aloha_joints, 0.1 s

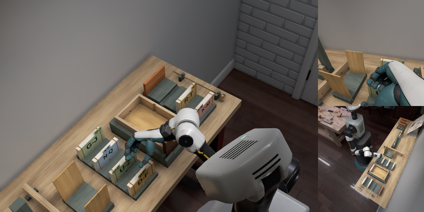R joints 4 13 134 45 -84 33, 424 -116 1045, 0 69 -73, 99 7 7, 35, tips 15 21 124, 21 72 125, 4 72 126, -13 72 122, -27 74 109. Torso joints 416. Base. Camera -86 312 2123, 42 -47 -78, -79 -61 -6
[0.075, 0.227, 2.338, 0.788, -1.466, 0.568, 0.37, 0.015, 0.021, 0.124, 0.021, 0.072, 0.125, 0.004, 0.072, 0.126, -0.013, 0.072, 0.122, -0.027, 0.074, 0.109, 0.416, 0.000, 0.000, 0.000]

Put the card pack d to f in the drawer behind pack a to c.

[0.079, 0.210, 2.339, 0.776, -1.479, 0.562, 0.37, 0.015, 0.022, 0.125, 0.021, 0.072, 0.126, 0.004, 0.072, 0.125, -0.013, 0.072, 0.122, -0.027, 0.074, 0.109, 0.416, 0.000, 0.000, 0.000]
